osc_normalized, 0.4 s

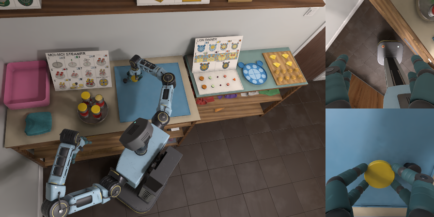R 473 -529 64, 0 0 -100, 70 71 0, 42, tips 19 -29 130, 19 29 131, -19 29 131, -19 -30 131. L 327 177 348, 0 0 -100, 0 -100 0, 112, tips 19 66 131, 19 -66 131, -19 -66 131, -19 66 131. Base. Camera -90 299 1607, 14 -43 -89, -83 -55 14

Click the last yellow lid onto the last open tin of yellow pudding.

[0.175, 0.667, 0.055, -0.007, 0.003, 0.260, 0.51, 0.000, -0.009, 0.001, 0.000, 0.020, 0.006, 0.000, 0.013, 0.006, 0.000, -0.009, 0.006, 0.000, 0.003, 0.000, 0.000, 0.000, 0.000, -1.00, 0.000, 0.000, 0.000, 0.000, 0.000, 0.000, 0.000, 0.000, 0.000, 0.000, 0.000, 0.000, 0.000, 0.000, 0.000]
